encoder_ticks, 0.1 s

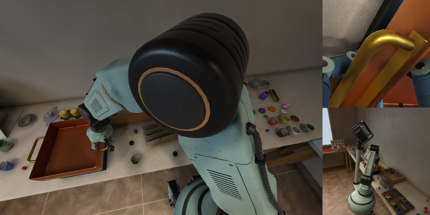R joints -50 25 108 11 30 -51, 289 435 112, -1 30 -96, -1 96 30, 13, tips 0 -19 146, 10 5 146, -11 5 146. Torso joints 275. Base. Head -10 55. Camera 44 198 674, 57 -10 -82, -17 -98 0
1481,2335,3275,2178,2386,1468,13,0,-19,146,10,5,146,-11,5,146,275,0,0,2048,1934,2673

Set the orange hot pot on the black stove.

1482,2334,3276,2179,2385,1466,81,0,-54,146,45,25,147,-45,26,147,275,0,0,2048,1936,2674
